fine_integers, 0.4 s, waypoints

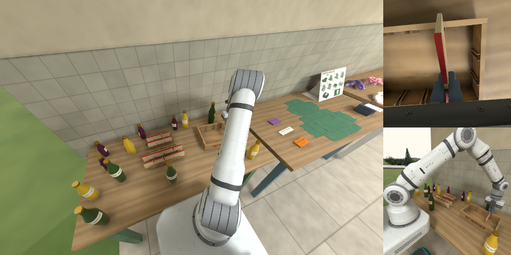R 521 -385 120, 0 0 -100, -13 -99 0, 4. Base. Camera -1 119 769, 65 -27 -71, -39 -92 0
52072,-38499,11964,-31316,2073,30,401,0,0,0

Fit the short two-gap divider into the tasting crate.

51685,-38307,11766,-31170,2072,2373,0,0,0,-1
